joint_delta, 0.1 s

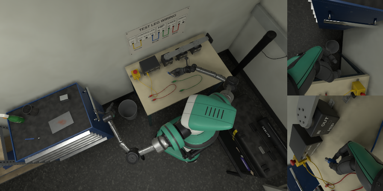R joints 35 60 -44 102 89 -40 106, 536 -155 67, 24 96 -14, 45 -24 -86, 0, tips 19 36 124, 16 57 126, 7 45 63, -10 43 56, -22 41 51. L joints 12 72 11 96 82 -80 125, 519 457 194, 64 -63 -45, 6 -54 84, 13, tips 15 -27 124, 15 -67 125, 6 -43 74, -10 -40 66, -22 -39 60. Torso joints 274. Base. Camera -3 367 1620, 30 -12 -95, -53 -85 -6

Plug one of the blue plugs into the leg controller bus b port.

R534455474503401480696499t500511497i502487496m500500501r500500500l501499501 L500500501500500500499500t500500500i500500500m500500500r500500500l500500500 B500500500
